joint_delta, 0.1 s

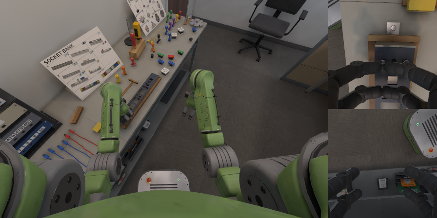R joints -6 -20 66 65 124 143 -18, 466 -160 126, 0 0 -100, -84 54 0, 64, tips 18 -40 147, 18 40 146, -18 40 146, -18 -40 146. L joints 4 -16 51 68 46 -129 -77, 465 225 59, 0 0 -100, 48 87 0, 3, tips 18 10 130, 18 -9 131, -18 -7 130, -18 7 130. Torso joints 750. Base. Camera 99 -1 799, 49 -1 -87, -2 -100 0

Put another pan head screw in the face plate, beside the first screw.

R500500500500500500500499t500500500i500500500m500500500r500500500 L500501496500496506496497t500498498i500504498m500501499r500499499 B500500500
